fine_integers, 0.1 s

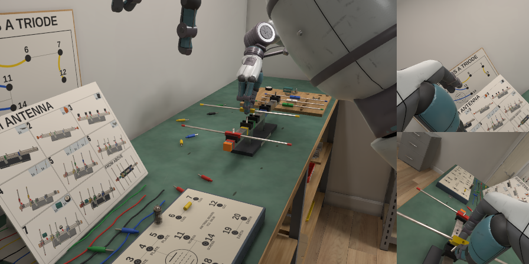R 643 7 151, -1 13 -99, 0 99 13, 0, tips 21 43 153, 24 73 154, 9 56 78. L 625 549 452, 42 -7 -91, -89 16 -42, 119, tips 21 14 152, 30 -130 154, 6 -130 154. Base. Camera 286 1056 498, 42 -83 -37, -89 -45 0
64273,651,15100,-68,-31273,-2118,37,2088,4349,15274,2437,7259,15400,867,5593,7844,62523,54858,45245,-18170,21581,-4741,11900,2138,1355,15193,2992,-12961,15360,581,-13011,15448,0,0,0

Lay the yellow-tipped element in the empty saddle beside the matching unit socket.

64200,1028,14487,-84,-31305,-2204,0,2388,5449,14974,2537,6359,15199,867,5594,7832,62524,54756,45222,-18163,21585,-4758,11900,2136,1349,15194,2995,-12957,15361,581,-13008,15449,-4,-2,-1
